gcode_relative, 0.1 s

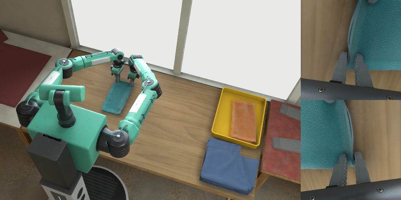R 707 -65 17, -26 7 -96, 97 2 -26, 14. L 706 37 17, -25 -8 -96, -97 -1 25, 14. Base. Camera -609 -608 1780, 56 17 -81, 33 -94 3

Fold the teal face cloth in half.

T1 G91 G1 X-0.8 Y-0.4 Z-0.1 A-0.1 B0.8 C0.0 S11.1
T2 G91 G1 X-0.8 Y0.0 Z0.5 A0.0 B0.6 C0.0 S11.5
